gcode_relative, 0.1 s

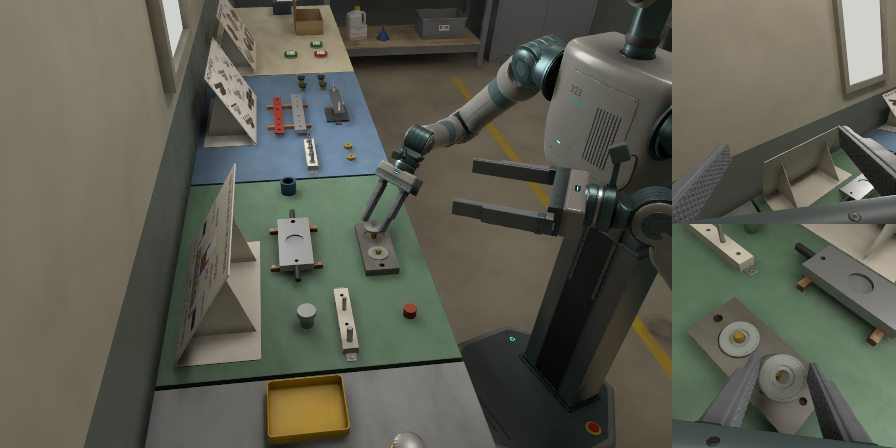R 480 -305 913, 60 21 -77, 33 -94 1, 56. L 586 186 1362, 66 -74 -7, -75 -66 -5, 128. Base. Camera 1071 744 1829, -33 -72 -61, -91 41 0

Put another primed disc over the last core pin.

T1 G91 G1 X0.5 Y0.3 Z0.3 A0.0 B0.0 C0.0 S46.5
T2 G91 G1 X-0.3 Y0.1 Z0.1
